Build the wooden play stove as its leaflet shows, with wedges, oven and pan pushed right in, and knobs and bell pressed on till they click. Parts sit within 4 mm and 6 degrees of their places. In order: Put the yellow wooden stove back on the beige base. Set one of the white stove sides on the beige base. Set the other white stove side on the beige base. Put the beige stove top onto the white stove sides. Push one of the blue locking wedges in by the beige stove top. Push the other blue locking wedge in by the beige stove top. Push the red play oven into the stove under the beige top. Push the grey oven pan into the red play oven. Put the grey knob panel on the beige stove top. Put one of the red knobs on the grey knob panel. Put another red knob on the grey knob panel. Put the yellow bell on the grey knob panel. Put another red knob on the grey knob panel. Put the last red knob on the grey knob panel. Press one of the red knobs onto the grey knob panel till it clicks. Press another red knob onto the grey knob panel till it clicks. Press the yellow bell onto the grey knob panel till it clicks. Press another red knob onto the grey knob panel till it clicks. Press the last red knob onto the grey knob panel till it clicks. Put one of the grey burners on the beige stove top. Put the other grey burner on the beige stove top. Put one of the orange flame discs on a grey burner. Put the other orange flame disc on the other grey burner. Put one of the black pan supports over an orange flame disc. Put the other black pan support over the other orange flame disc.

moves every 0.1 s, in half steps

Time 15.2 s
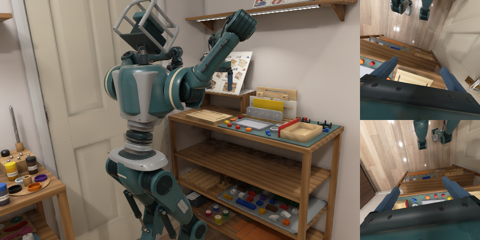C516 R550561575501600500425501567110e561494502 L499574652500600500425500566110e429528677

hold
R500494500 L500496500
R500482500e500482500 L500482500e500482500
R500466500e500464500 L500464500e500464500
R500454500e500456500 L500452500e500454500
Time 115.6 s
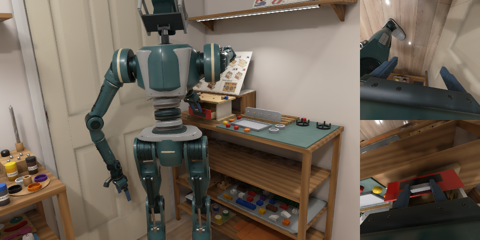C516 R528615690537588531435501576049e571528663 L410722622515598512437500577110e391597595

R510500502501498497500
R512502503501498497500
R510502504499498498500
R510502502499496498500
R510500504501496497500
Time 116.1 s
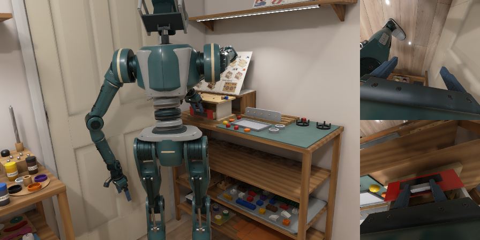C516 R531616691536588532432501574049e573528663 L410722622515598512437500577110e391597595

R510500504502496499500
R509502505502496499500
R509502505502496499500
R509500505501496497500
R509500507
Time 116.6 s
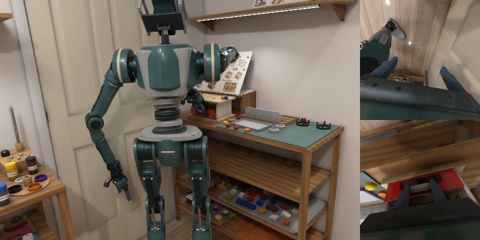C516 R534617693536587534430501571049e575527662 L410722622515598512437500577110e391597595

R508500508500498500500
R508500508
R508498508
R508498508
R507498506
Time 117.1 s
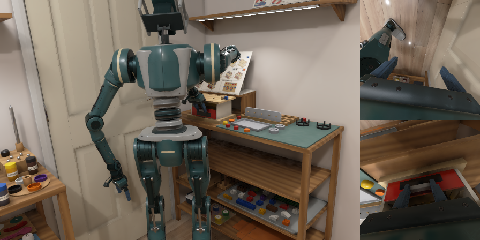C516 R536617695535587534429501570049e577527661 L410722622515598512437500577110e391597595

hold
R501498502502500499500
hold
hold
R500500500500500500510
R502498499
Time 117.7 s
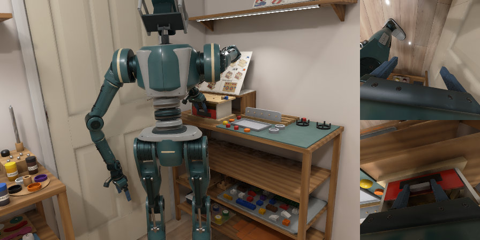C516 R536617695535587534429501570058e577527661 L410722622515598512437500577110e391597595

hold
hold
hold
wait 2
R492482490
R484460483
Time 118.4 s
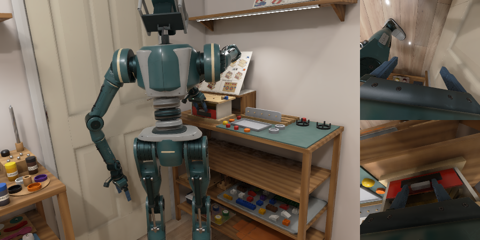C516 R535614694535587534429501570059e577526661 L410722622515598512437500577110e391597595

R480438474500502500500
R483426464499506503500
R495424457497514508500
R508432451495522515500e539458473
R528450449493530520500
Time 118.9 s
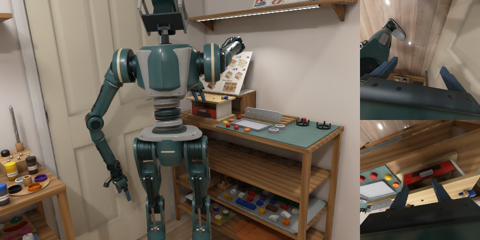C516 R533597684532590529436498577059e582516657 L410722622515598512437500577110e391597595

R545466446490540524500
R561482448489548524500
R570494451486552523500
R580502453485554521500
R586502457484554520500
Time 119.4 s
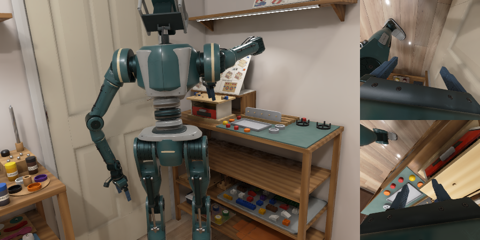C516 R552593669518598506481498598059e605517639 L410722622515598512437500577110e392596595

R591502464485554517500
R596500470486554513500
R600498480489550509500e546516407
R603496487490548506500
R598500489493546505500
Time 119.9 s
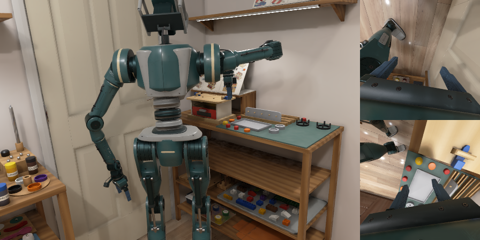C516 R579593663505599489528509596059e621523613 L410722622515598512437500577110e391597595

R589508484496544502500
R568522476500540500500
R548534465504536498500
R530550448507536497500
R517562437510536498500
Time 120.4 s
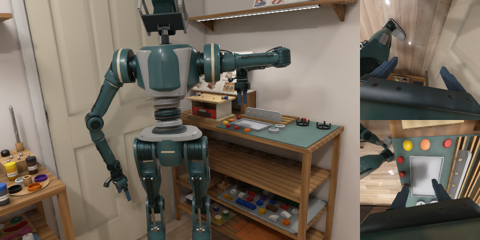C516 R593602653501600491560506580059e625530594 L410722622515598512437500577110e391597595

R505574430512536497500
R497578432514534496500
R495572448510524498500
R497558471506514500500
R500534489
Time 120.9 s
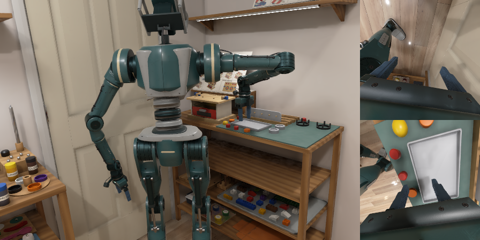C516 R592620639502600499577499564059e624535579 L410722622515598512437500577110e391597595

hold
hold
hold
R496512495501500502463
R491526493
R493534494
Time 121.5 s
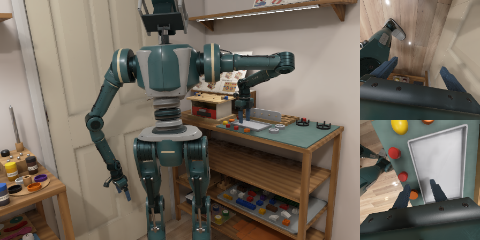C516 R592622638501600500577499564051e624535580 L410722622515598512437500577110e391597595

R497532497
R497530499499500503500
R497526499
R500516500500500500500
hold
